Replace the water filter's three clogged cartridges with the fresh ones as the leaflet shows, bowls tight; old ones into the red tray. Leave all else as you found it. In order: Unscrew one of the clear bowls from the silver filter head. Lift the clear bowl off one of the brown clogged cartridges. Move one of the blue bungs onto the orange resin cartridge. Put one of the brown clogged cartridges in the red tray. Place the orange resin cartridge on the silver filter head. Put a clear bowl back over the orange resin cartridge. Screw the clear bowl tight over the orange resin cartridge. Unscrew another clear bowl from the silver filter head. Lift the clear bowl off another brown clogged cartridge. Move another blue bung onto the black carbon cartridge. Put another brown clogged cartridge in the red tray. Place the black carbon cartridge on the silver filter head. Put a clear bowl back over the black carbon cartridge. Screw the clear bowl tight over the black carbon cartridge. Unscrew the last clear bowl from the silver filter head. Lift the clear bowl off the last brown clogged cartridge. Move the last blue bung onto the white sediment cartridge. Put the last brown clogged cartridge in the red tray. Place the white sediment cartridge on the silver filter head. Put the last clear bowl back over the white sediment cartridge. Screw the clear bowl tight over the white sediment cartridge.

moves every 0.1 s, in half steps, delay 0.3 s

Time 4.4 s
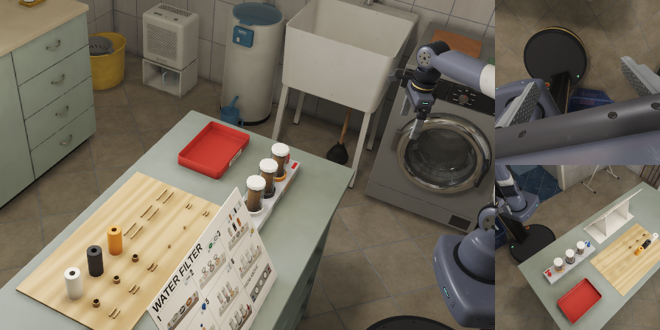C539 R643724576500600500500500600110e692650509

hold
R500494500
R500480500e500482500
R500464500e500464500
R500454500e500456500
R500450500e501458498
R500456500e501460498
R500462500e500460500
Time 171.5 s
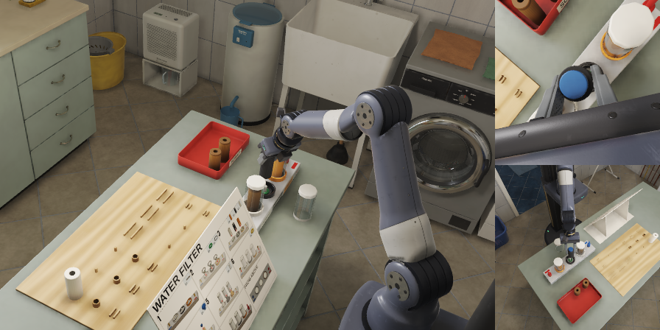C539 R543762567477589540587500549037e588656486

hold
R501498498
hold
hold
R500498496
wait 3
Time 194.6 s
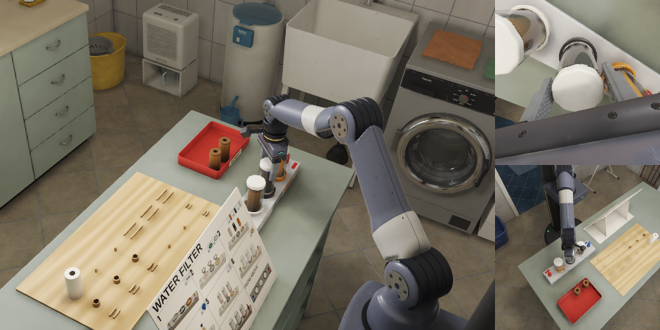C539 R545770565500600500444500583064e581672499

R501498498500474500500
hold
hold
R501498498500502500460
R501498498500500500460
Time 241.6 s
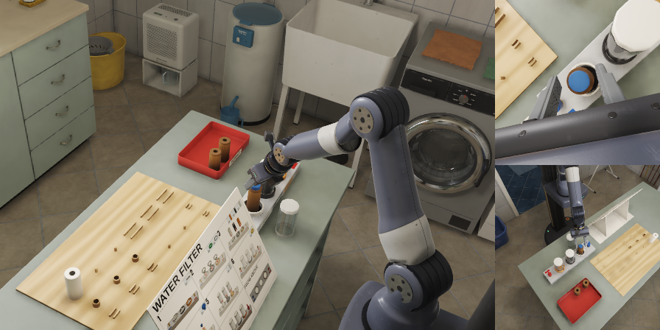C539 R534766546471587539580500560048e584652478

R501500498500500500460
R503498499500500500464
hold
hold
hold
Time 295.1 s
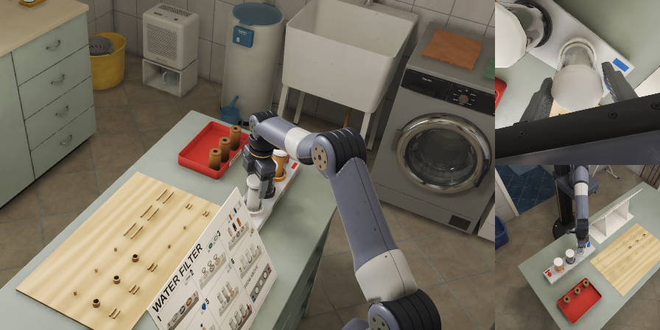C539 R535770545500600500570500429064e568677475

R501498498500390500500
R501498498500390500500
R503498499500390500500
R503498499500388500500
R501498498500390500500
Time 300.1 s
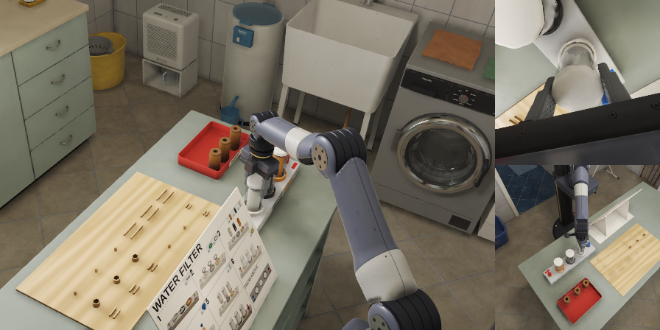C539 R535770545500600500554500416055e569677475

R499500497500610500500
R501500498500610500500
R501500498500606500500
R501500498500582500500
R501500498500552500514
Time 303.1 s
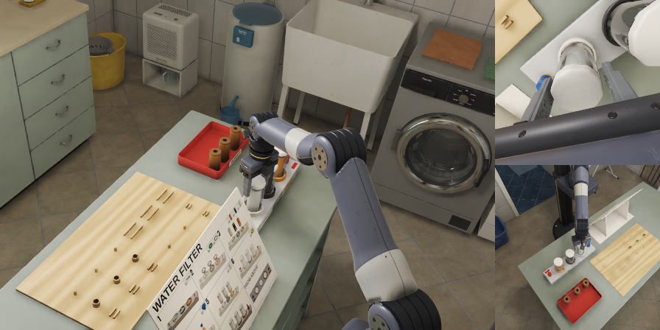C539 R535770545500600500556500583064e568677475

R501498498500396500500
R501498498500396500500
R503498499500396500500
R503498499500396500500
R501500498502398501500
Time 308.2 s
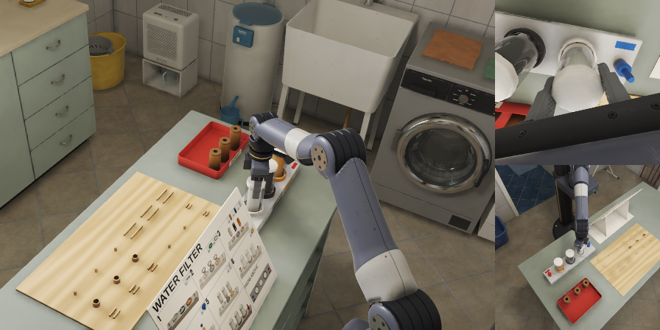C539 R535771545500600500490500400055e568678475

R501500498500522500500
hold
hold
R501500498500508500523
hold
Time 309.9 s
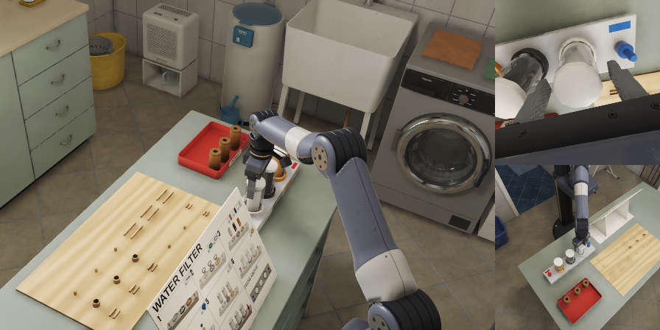C539 R535767545500600500465500406078e569675474

R531432437
R539458419
R539474419
R534480430
R526486448
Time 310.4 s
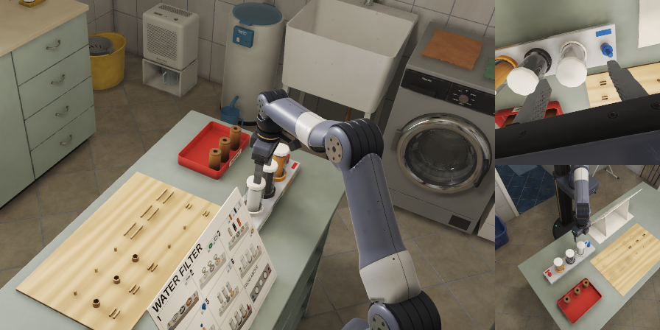C539 R540748535500600500465500406078e575658461

R519490464
R510496483
R503498493
hold
hold
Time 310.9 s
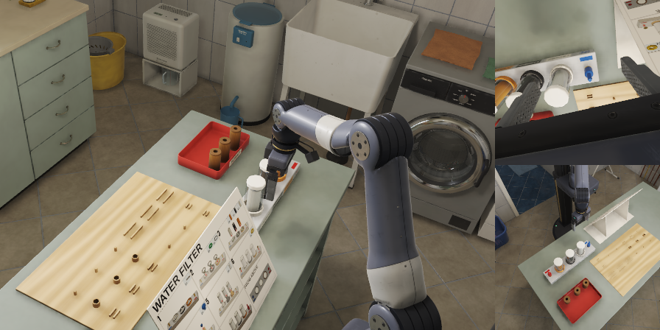C539 R547744520500600500465500406110e580649451

hold
hold
hold
hold
hold
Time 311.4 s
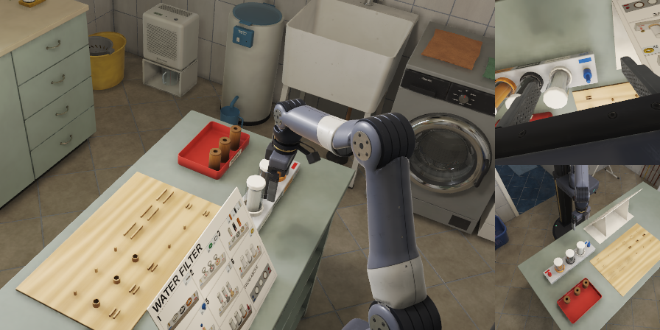C539 R547744520500600500465500406110e580649451

hold
hold
hold
hold
hold
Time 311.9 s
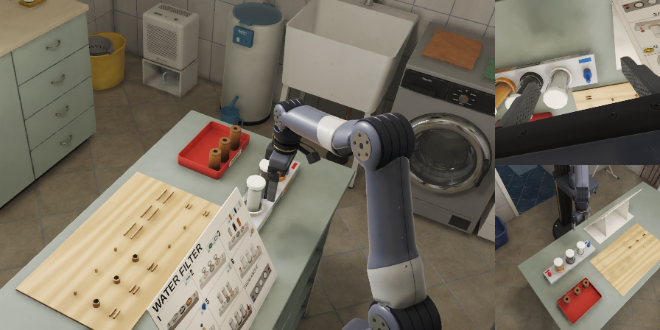C539 R547744520500600500465500406110e580649451

done
